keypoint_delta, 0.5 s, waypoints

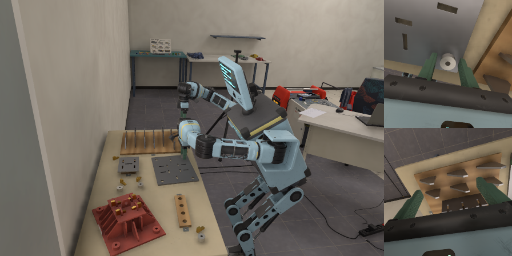R -26 666 1684, -1 100 -1, 16 -1 -99, 110. L -12 807 1435, -1 100 0, -25 0 97, 44. Base. Camera 1677, 2 40 92, 100 -5 0

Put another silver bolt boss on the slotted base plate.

R500500500 L509477424498499500506499502
